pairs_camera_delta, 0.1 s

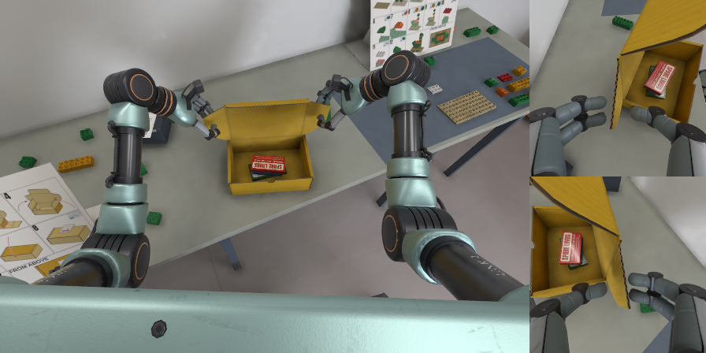R 148 -177 713, -58 13 81, 13 -96 25, 26, tips 0 -22 129, 12 21 130, -12 21 131. L -138 -147 698, 50 8 86, 44 84 -33, 28, tips 0 24 129, 12 -22 131, -12 -22 130. Base. Head 2 60. Camera 707, 0 -50 -87

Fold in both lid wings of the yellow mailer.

R: position x=+0 y=+0 z=+0 grip=-5 thumb thumb_x=+0 thumb_y=+4 thumb_z=+0 index index_x=+0 index_y=-4 index_z=+0 middle middle_x=+0 middle_y=-4 middle_z=+0 | L: position x=+0 y=+0 z=+0 grip=-4 thumb thumb_x=+0 thumb_y=-3 thumb_z=+0 index index_x=+0 index_y=+4 index_z=+0 middle middle_x=+0 middle_y=+4 middle_z=+0 | base forward=+0 left=+0 turn_left=+0.0
